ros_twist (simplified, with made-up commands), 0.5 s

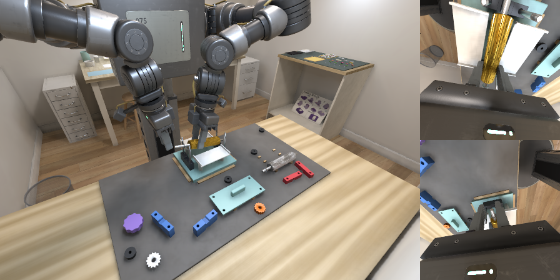R 416 -117 143, -1 16 -99, -100 -5 0, 23. L 410 -8 102, 1 -22 -98, 100 4 0, 30. Base. Camera 880 -238 497, -69 41 -59, 50 87 1

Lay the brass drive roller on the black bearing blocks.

right_twist: {linear: {x: -0.004, y: 0.061, z: -0.064}, angular: {x: 0.00, y: -0.02, z: -0.02}}
right_gripper: {position: 0.023}
left_twist: {linear: {x: 0.000, y: 0.001, z: -0.029}, angular: {x: 0.01, y: 0.00, z: 0.00}}
left_gripper: {position: 0.000}
cmd_vel: {linear: {x: 0.000, y: 0.000}, angular: {z: 0.000}}
